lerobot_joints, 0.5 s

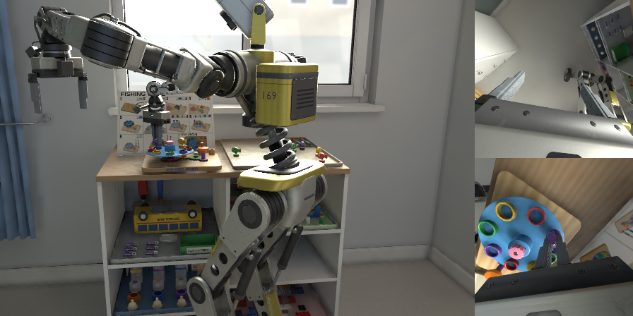R joints 80 6 -87 45 -98 85 -54, 579 -70 849, -1 0 -100, 100 4 -1, 11. L joints 30 105 -16 108 107 -100 13, 309 465 1060, 0 0 -100, 0 -100 0, 110. Torso joints 385. Base. Camera -706 1015 1197, 61 -76 -24, -78 -63 1
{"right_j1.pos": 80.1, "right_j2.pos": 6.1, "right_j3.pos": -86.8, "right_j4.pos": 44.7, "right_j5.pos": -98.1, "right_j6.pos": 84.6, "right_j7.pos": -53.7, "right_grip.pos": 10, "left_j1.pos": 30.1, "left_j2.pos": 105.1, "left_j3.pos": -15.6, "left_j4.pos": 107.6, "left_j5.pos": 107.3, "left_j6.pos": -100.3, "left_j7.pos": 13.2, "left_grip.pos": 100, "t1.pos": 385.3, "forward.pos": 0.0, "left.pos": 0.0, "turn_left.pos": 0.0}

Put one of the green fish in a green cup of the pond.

{"right_j1.pos": 81.0, "right_j2.pos": 6.2, "right_j3.pos": -86.4, "right_j4.pos": 44.7, "right_j5.pos": -97.4, "right_j6.pos": 85.8, "right_j7.pos": -53.9, "right_grip.pos": 24, "left_j1.pos": 30.2, "left_j2.pos": 105.2, "left_j3.pos": -15.6, "left_j4.pos": 107.6, "left_j5.pos": 107.4, "left_j6.pos": -100.3, "left_j7.pos": 13.2, "left_grip.pos": 100, "t1.pos": 385.3, "forward.pos": -0.2, "left.pos": -0.1, "turn_left.pos": 0.0}
